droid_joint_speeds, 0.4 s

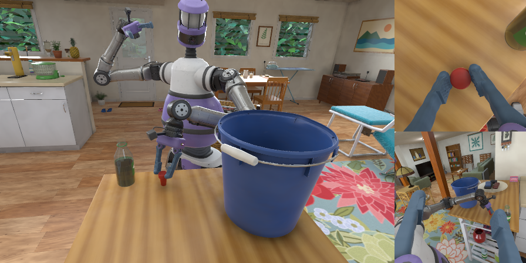R joints 78 43 -7 133 -73 67 51, 273 -120 1431, 26 96 -7, 86 -27 -43, 100. L joints 55 47 -47 97 -129 89 42, 593 329 989, 43 5 -90, 12 -99 1, 29. Torso joints 273. Camera 999 756 1379, -75 -54 -39, -60 80 3

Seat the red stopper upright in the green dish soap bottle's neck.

[0.00, 0.00, 0.00, 0.00, 0.00, 0.00, 0.00, 0.00, 0.39, -0.09, 0.07, -0.05, 0.22, 0.34, -0.18, 0.82, 0.000]
